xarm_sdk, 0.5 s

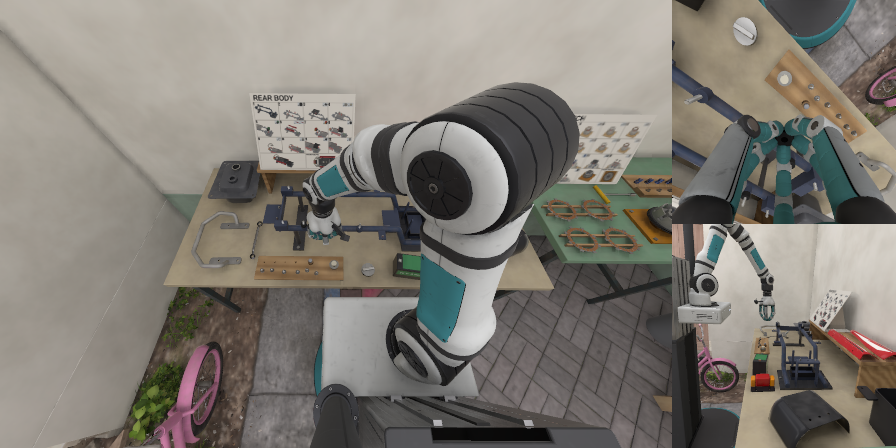R 402 224 233, 4 -2 -100, 22 98 -1, 17, tips 0 -15 146, 15 -5 146, 10 14 146, -11 13 146, -16 -5 146. Base. Head 0 57. Camera 10 188 906, 54 0 -84, 0 -100 0
arm.set_servo_cartesian([402.2, 224.0, 232.5, -179.6, 2.3, 167.4])
arm.set_gripper_position(93)
arm.move_thumb(0.0, -15.3, 146.1)
arm.move_index(15.1, -5.4, 146.0)
arm.move_middle(10.3, 14.1, 146.3)
arm.move_ring(-10.6, 13.4, 146.3)
arm.move_little(-15.6, -4.6, 146.3)
base.move(0.0, 0.0, 0.0)
head.move(0.1, 57.0)

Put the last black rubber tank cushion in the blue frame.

arm.set_servo_cartesian([465.2, 119.3, 243.0, -179.1, 1.9, 166.2])
arm.set_gripper_position(14)
arm.move_thumb(0.0, -6.4, 141.1)
arm.move_index(4.1, -0.4, 139.1)
arm.move_middle(1.7, 2.7, 138.9)
arm.move_ring(-1.4, 2.6, 138.4)
arm.move_little(-1.6, -2.6, 138.3)
base.move(-0.1, 0.1, 0.0)
